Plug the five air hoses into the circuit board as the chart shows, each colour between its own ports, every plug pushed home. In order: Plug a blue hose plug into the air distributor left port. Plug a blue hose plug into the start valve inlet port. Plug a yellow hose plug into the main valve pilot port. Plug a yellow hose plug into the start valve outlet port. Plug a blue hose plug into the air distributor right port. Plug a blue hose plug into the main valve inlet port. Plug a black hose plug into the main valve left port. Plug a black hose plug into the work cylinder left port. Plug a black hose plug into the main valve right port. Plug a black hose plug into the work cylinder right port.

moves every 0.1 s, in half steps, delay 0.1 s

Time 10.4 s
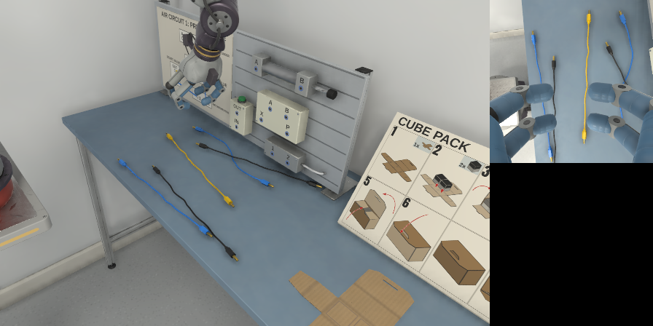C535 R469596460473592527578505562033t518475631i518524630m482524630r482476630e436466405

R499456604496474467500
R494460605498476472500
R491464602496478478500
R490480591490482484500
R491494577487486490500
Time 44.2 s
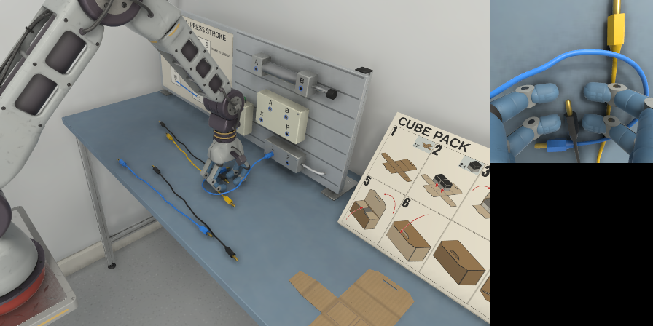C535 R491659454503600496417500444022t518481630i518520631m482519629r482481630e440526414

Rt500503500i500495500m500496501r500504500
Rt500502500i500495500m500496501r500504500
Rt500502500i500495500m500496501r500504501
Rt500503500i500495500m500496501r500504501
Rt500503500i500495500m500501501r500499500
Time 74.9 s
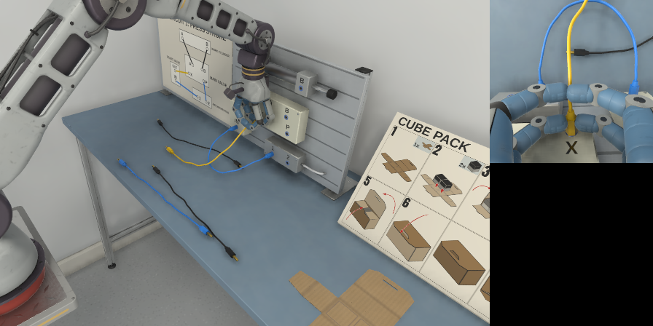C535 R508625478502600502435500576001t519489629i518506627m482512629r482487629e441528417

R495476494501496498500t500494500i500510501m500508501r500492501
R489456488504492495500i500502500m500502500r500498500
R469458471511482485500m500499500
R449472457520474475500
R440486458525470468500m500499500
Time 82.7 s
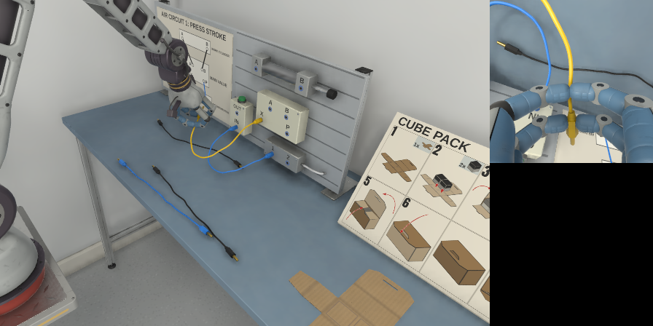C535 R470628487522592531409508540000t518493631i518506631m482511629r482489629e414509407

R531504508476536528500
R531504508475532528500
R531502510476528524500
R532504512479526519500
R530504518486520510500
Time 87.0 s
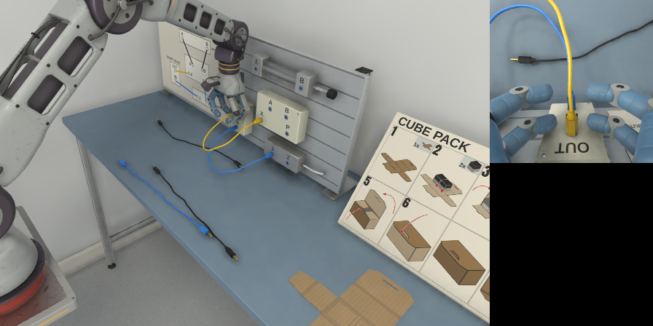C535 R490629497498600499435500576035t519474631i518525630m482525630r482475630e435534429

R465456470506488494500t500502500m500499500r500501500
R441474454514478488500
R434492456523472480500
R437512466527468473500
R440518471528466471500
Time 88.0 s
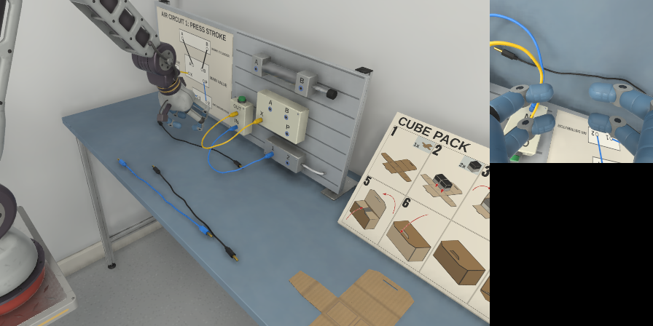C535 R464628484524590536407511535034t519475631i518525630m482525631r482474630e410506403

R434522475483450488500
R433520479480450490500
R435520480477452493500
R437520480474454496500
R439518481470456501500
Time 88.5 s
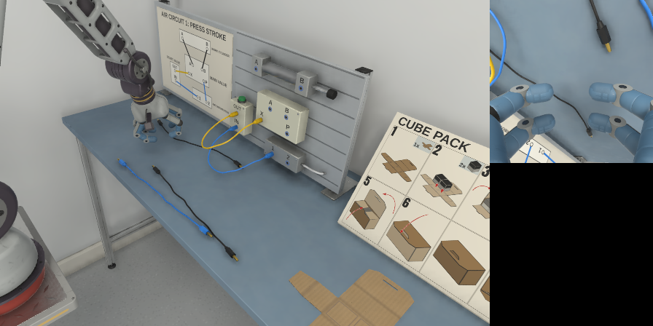C535 R444634476517594531405523481034t519475631i518525630m482525631r482474630e404504401

R441516481465458504500
R438516483463460505500
R436520482465462506500
R438524485469466505500
R442530486475470505500
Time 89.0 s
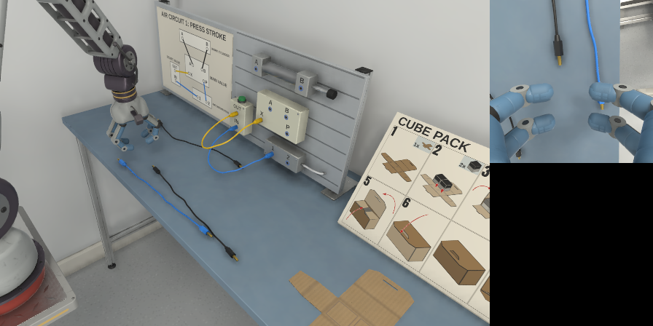C535 R427639471506600505419507442034t519475631i518525630m482525631r482474630e401506406

R457534489487478502500
R475534492495486503500
R488520498497494501500
hold
R500500500
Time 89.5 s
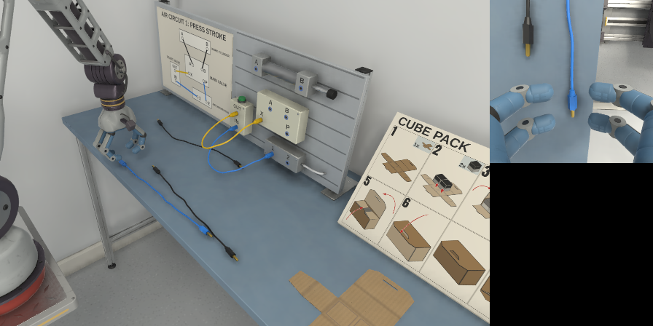C535 R418646468504600496429500430034t519475631i518525630m482525631r482474630e399509414

hold
R501504498t500501500i500499501m500498500r500501501
R501520496t500504500i500496501m500496500r500505501
R504538495t500505498i500491497m500491497r500509497
R503546497t500500499i500499500m500499500r500501500
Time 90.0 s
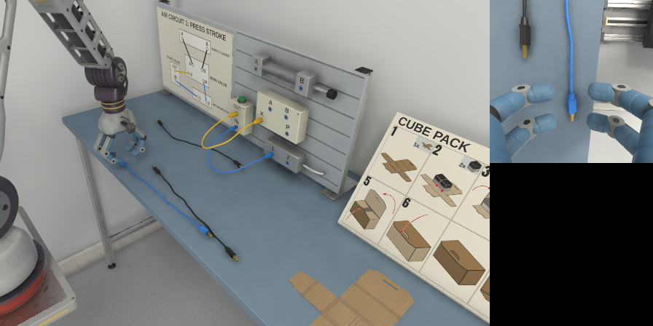C535 R419649468504600496429500430030t519477631i518523631m482523631r482477631e399510415

R503542497502500501500t500499500i500499500m500499500r500501500
R503534499t500506497i500489495m500489495r500511495
R500526500t500500501i500500501m500500501r500500501
R500514500t500500501i500502501r500498501
hold
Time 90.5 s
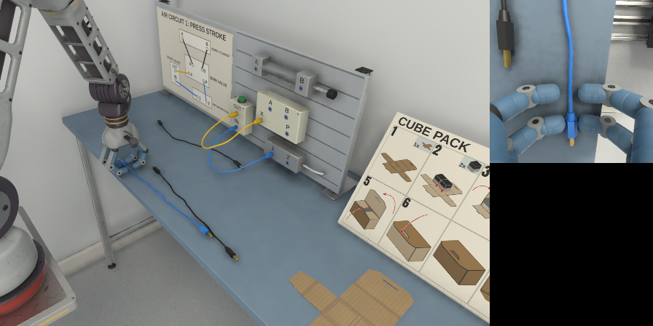C535 R419659467504600496429500430019t519481629i518516629m482516628r482484629e402514422

Rm500506503
Rm500505502r500497501
Rt500502500i500499500m500501502r500500501
Rt500506500i500495500m500497501r500504501
Rt500506500r500504501
Rt500505500i500495500m500496501r500504501
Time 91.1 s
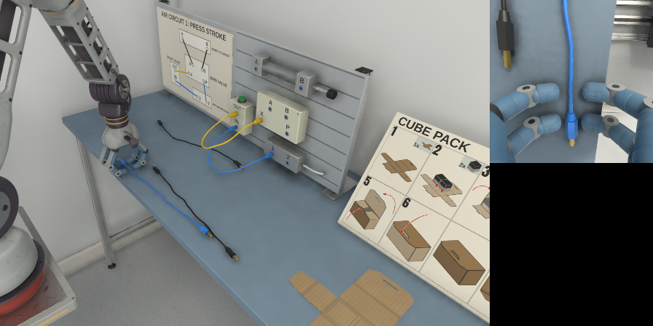C535 R419658467503600497429500430019t519483631i518518630m482518630r482482630e402514422

Rt500503500i500495500m500496501r500505500
Rt500503500i500495500m500496501
Rt500503500i500495500m500496501r500505500
Rt500503500i500495500m500496501r500500501
R500504500t500504500i500495500m500501501r500499500
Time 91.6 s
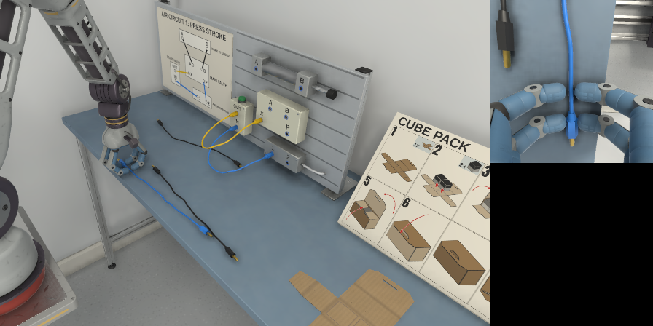C535 R419658467503600497429500430007t519488631i518511630m482514630r482486630e402514422

Rt500504500i500495500r500499500
Rt500504500i500495500
Rt500504500i500495500
Rt500505500i500494500
Rt500500499i500498499m500500501r500501500
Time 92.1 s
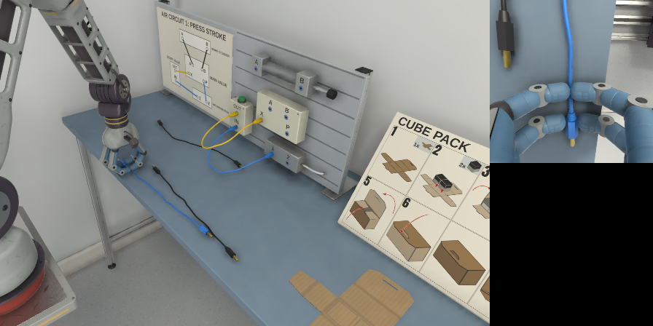C535 R419658467503600497429500430000t519492632i518507632m482514630r482486630e402514422

Rt500509493i500485490m500486493r500514493
Rt500518485i500474477m500474482r500526482
Rt500523479i500468468m500469473r500532473
Rt500522481i500469470m500471476r500530475
Rt500521482i500470473m500473480r500528479
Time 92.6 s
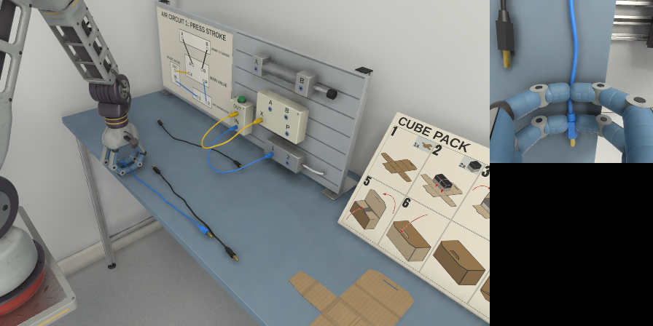C535 R419658467504600497429500430000t519493631i518506630m482511628r482488628e402514422

hold
Ri500469472m500472479
R500500500t500522481i500469471m500471478r500529477
R503478499i500468470m500471477r500530477
R506452495500502500500r500530476
R519428485501506498500m500471476
R534418477503510499500t499522481
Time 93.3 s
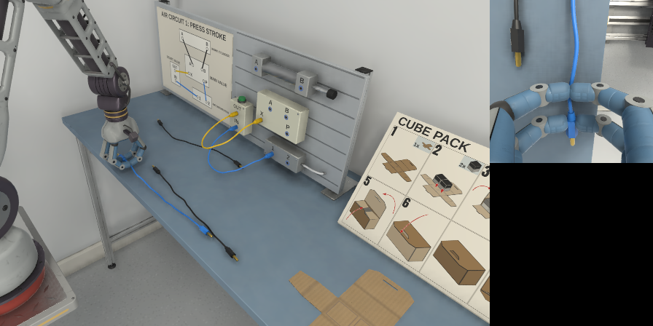C535 R420651466504600497428500431000t519493631i518505630m482511629r482489629e401511418

R547414471507512498500
R554416469509514497500
R557418465512516495500m500470476
R559420466514516494500
R558420464519516491500
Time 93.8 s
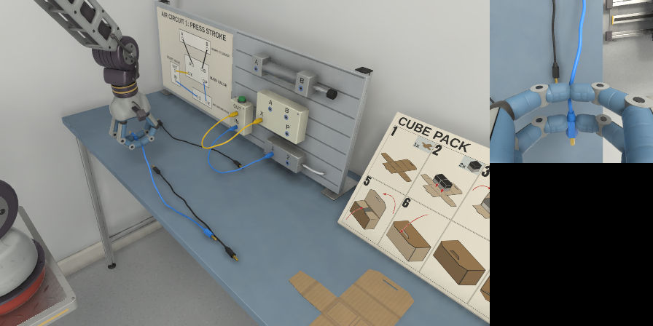C535 R434628458507600506420509441000t519493631i518505630m482511629r482488629e399501395

R558420464523518488500m500470475
R558420464525520487500r500531475
R559422466528520486500
R557422465526520483500i500468469
R557420465524520484500
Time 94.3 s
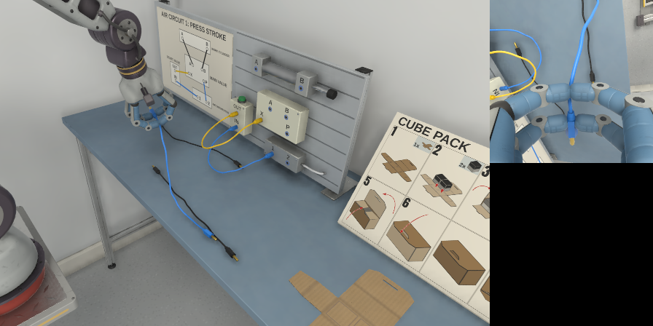C535 R450606449520594526413530461000t519493631i518505631m482511629r482488629e389497371

R557420465521522486500
R559420466518522489500
R557420465515522492500
R557422465511524493500
R557420465508524496500
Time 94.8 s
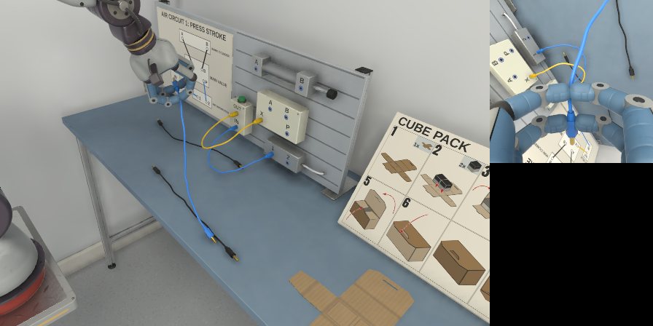C535 R465586441535586536411543483000t518493631i518505631m482511629r482488629e377497359

R559422466506524500500
R565428466504524499500
R573438466502524501500
R584452467502524501500
R592468468504524501500
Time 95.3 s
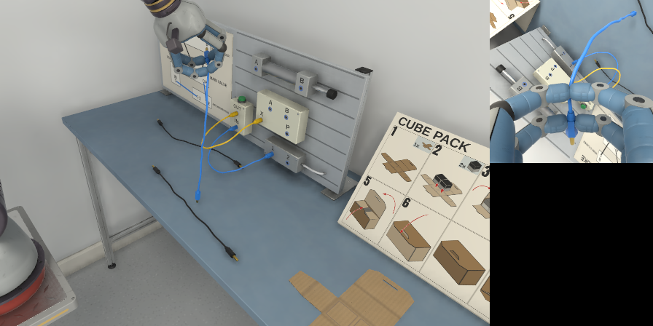C535 R485565431544584531411544508000t518493631i518505631m482511629r482488629e376497360

R597484470504524501500t500522481
R601498473504524501500
R600508475506524502500
R597518478506524506500
R585542491508522515500
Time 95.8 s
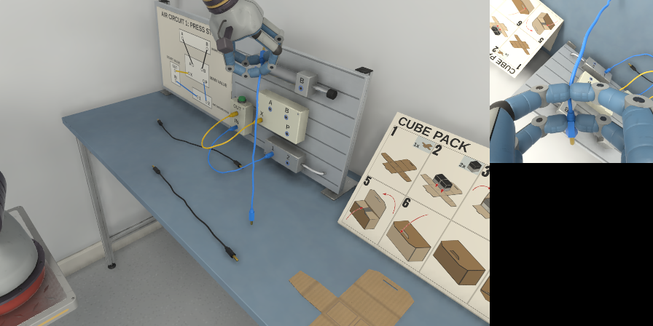C535 R512563423548584525414541530000t518493631i518505631m482511629r482488629e393497369

R566568504510518522500
R536586518513516527500
R511594526513516533500
R495598530513514538500
R490600532512514542500
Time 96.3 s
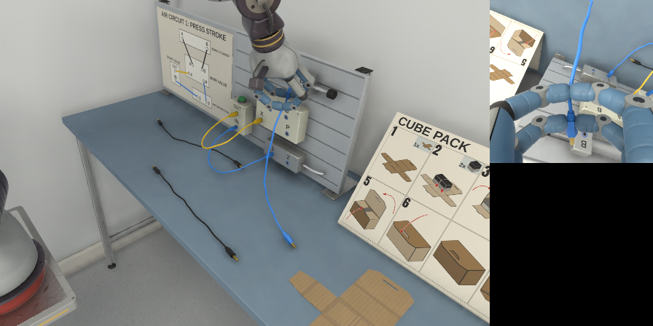C535 R522584426529592527413514547000t518493631i518505631m482511629r482488629e415501377

R490598532512514543500r500531474
R490600532509512545500
R490598532507510544500
R491600535505510544500
R492598533503512543500
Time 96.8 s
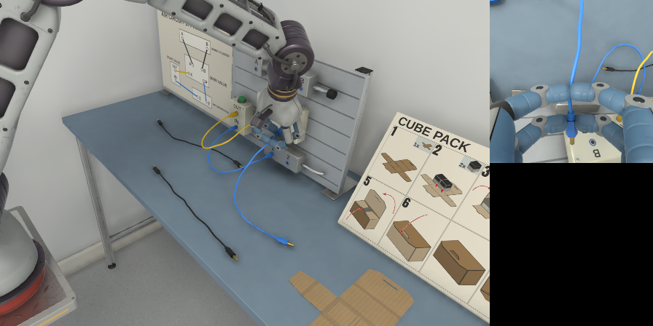C535 R518611435494594534422475557000t518493630i518506631m482511629r482488629e437512384

R492600533502510540500
R492598533502510532500
R496596534500510525500
R500582534498508518500
R506568533498506512500
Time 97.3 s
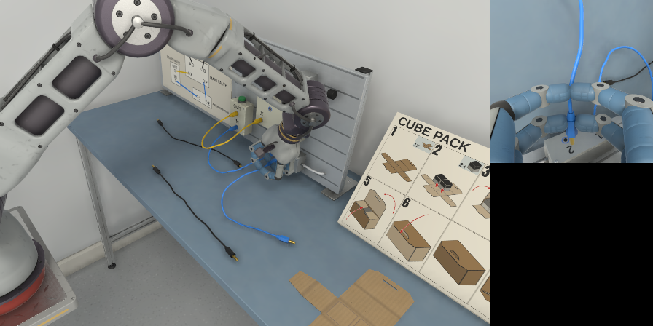C535 R516638445469588536440452564000t518493630i518506631m482511629r482488629e458530393

R516542530500504506500
R521524527
R514510517500502500500
hold
hold
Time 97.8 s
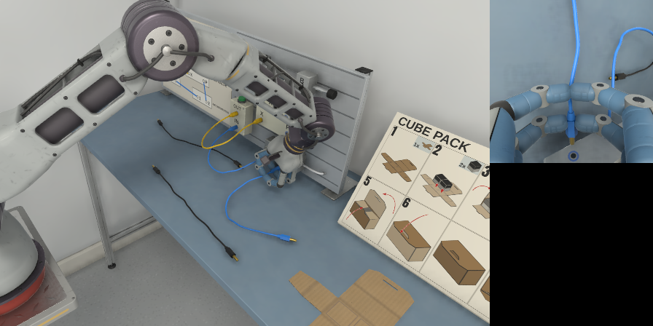C535 R519646451466587537444450566000t518494630i518505631m482511629r482488629e465541398

hold
R505500506
R511502512500498500500
R513502512
R513500512501498498500
R512498510
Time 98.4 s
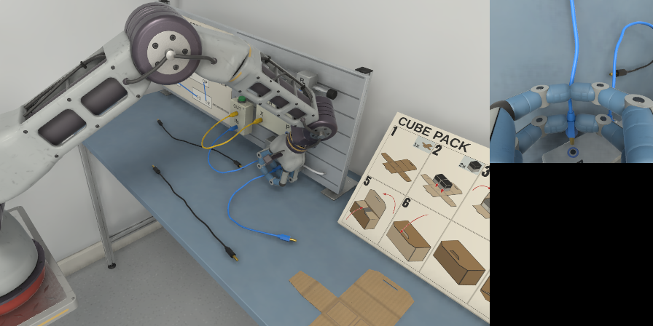C535 R521647453465587536444450566000t518494630i518505631m482511629r482488629e467544399

R508500507
R507500504
R505500506
R505500504
R505500504
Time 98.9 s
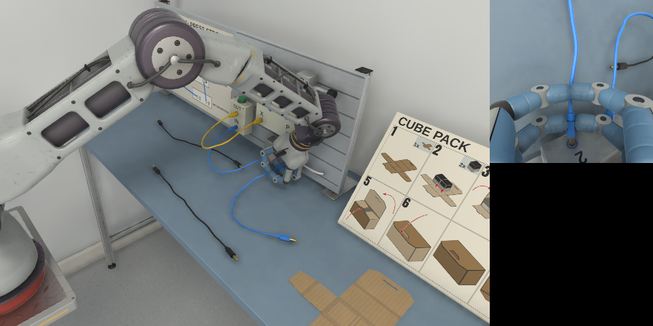C535 R523646455466587536443450565000t518494630i518505631m482511629r482488629e468546400

hold
hold
hold
R506500506
R513500512503502499500
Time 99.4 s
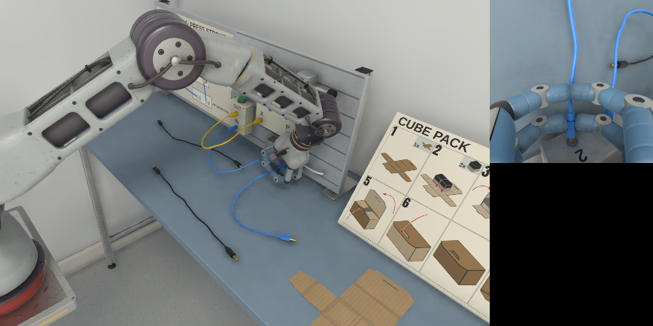C535 R524646455466587536443450565000t518494630i518505631m482511629r482488629e468546400

R516500516503502497500
R515500513503502497500
R515500513504504495500
R516500516504504495500
hold
